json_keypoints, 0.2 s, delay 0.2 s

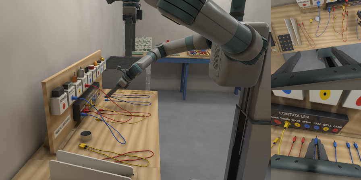R 731 -238 86, 71 0 -71, 0 -100 0, 12. L 531 227 457, 0 0 -100, 0 -100 0, 128. Base. Camera 438 1114 583, 8 -95 -31, -100 -8 1
{"right": {"points": [646.0, -238.2, 170.6, 730.9, -222.4, 85.8, 730.8, -254.1, 85.8]}, "left": {"points": [531.5, 227.4, 576.7, 531.3, 153.5, 456.6, 531.2, 301.5, 456.7]}, "base": [0.0, 0.0, 0.000]}

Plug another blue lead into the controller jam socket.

{"right": {"points": [677.0, -234.8, 170.0, 761.9, -224.9, 85.2, 761.8, -244.9, 85.1]}, "left": {"points": [531.7, 227.5, 576.6, 531.5, 153.5, 456.6, 531.3, 301.5, 456.6]}, "base": [-0.1, 0.0, 0.000]}
